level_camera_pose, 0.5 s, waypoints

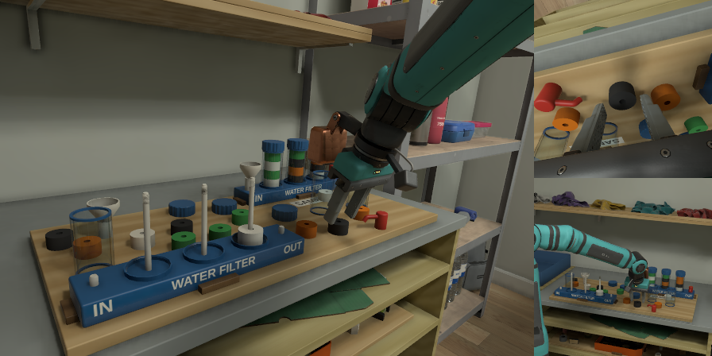R 146 212 599, -23 93 29, -79 0 -62, 47. Camera 267, 1 25 97, 100 -5 0
R536553400477593529421500438047

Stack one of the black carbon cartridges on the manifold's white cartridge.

R536557400477593529421500439047
